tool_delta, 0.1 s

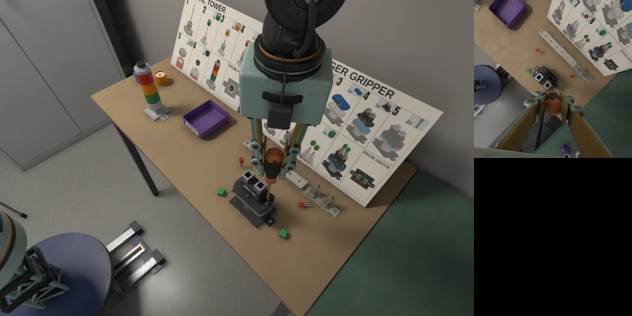R 67 445 311, 1 100 -1, 98 -1 -19, 31. Base. Camera 687, -1 80 60, 100 1 0

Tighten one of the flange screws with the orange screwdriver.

R499502503500500543469 B500500500
